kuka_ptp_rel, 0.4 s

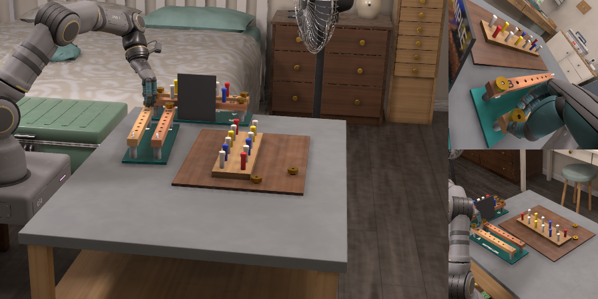R joints -40 35 33 76 -46 99 132, 350 337 82, 0 0 -100, 54 -84 0, 21, tips 13 21 104, 17 56 105, 3 54 105. Torso joints 367. Base. Camera 835 -1588 662, -13 93 -34, 99 15 2

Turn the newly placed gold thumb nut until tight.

PTP_REL {A1 14.46, A2 -18.68, A3 5.73, A4 23.97, A5 -1.06, A6 -37.34, A7 -37.43}
GRIP(26.5)
SET_thumb({thumb_x -0.2, thumb_y -3.8, thumb_z -0.5})
SET_index({index_x 0.0, index_y 2.8, index_z 0.1})
SET_middle({middle_x -0.1, middle_y 3.4, middle_z 0.3})
